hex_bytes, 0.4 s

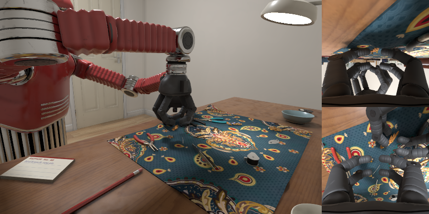R 44 182 511, 0 100 0, 89 0 46, 14, tips 18 -15 131, 18 15 130, -18 15 131, -18 -15 131. L 59 204 564, -3 60 -80, 100 0 -4, 21, tips 18 19 130, 18 -18 131, -18 -18 130, -18 18 130. Camera 222, 1 25 97, 100 -2 0

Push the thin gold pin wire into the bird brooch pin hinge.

800800800800800800E2B800800800800800800800800800800800800800800800800800800F368007B68008008558008008548008007AF800
